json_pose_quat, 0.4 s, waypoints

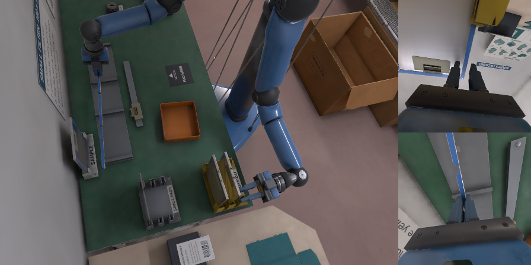R 636 -87 68, 10 4 -99, -98 17 -9, 9. L 295 597 153, 100 -3 1, 3 100 0, 24. Base. Camera 600 696 1082, -24 -35 -90, -93 35 12
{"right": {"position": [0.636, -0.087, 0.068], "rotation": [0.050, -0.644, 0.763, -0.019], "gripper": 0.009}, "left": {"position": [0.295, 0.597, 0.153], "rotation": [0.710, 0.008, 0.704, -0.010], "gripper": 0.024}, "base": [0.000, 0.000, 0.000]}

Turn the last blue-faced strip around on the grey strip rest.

{"right": {"position": [0.553, -0.067, 0.100], "rotation": [0.122, -0.550, 0.826, -0.017], "gripper": 0.000}, "left": {"position": [0.284, 0.598, 0.155], "rotation": [0.709, 0.010, 0.705, -0.009]}}
